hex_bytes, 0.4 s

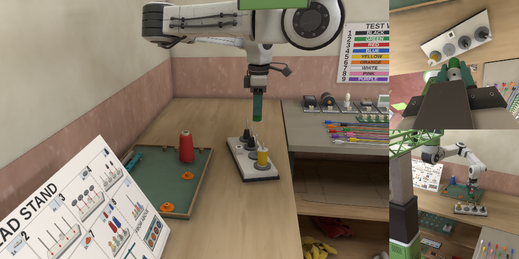R 194 354 1019, 0 100 0, 18 0 98, 31. Base. Camera 548, -2 38 93, 100 4 0

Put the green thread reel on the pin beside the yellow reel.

80E749897800800800FFF800800800
